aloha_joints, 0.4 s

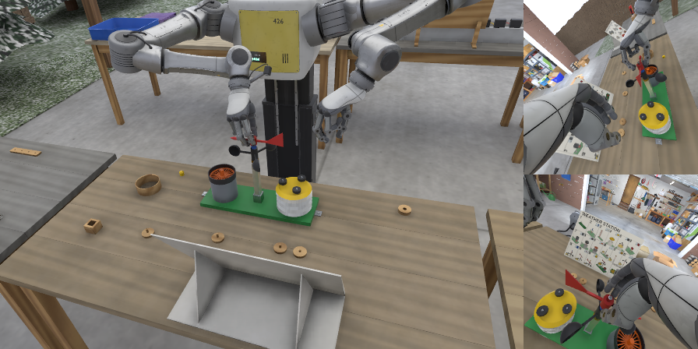R joints 85 37 -90 136 38 -85 127, 497 58 265, 0 24 -97, 100 2 0, 31, tips 15 26 134, 26 74 136, 7 73 136, -11 44 67. L joints 102 95 -106 131 106 -35 -9, 525 303 322, 0 0 -100, -56 83 0, 24, tips 15 -31 134, 25 -70 136, 7 -71 135, -11 -44 71. Torso joints 797. Base. Camera 1404 446 847, -75 -30 -59, -33 94 -7
[1.787, 1.663, -1.854, 2.282, 1.854, -0.612, -0.165, 0.23, 0.015, -0.031, 0.134, 0.025, -0.070, 0.136, 0.007, -0.071, 0.135, -0.011, -0.044, 0.071, 1.475, 0.650, -1.566, 2.378, 0.671, -1.488, 2.209, 0.30, 0.015, 0.026, 0.134, 0.026, 0.074, 0.136, 0.007, 0.073, 0.136, -0.011, 0.044, 0.067, 0.797, 0.000, 0.000, 0.000]

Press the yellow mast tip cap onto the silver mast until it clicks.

[1.787, 1.664, -1.854, 2.282, 1.853, -0.612, -0.165, 0.23, 0.015, -0.031, 0.134, 0.025, -0.070, 0.136, 0.007, -0.071, 0.135, -0.011, -0.043, 0.071, 1.495, 0.659, -1.542, 2.390, 0.706, -1.496, 2.205, 0.29, 0.015, 0.027, 0.134, 0.025, 0.073, 0.136, 0.007, 0.074, 0.136, -0.011, 0.044, 0.071, 0.797, 0.000, 0.000, 0.000]
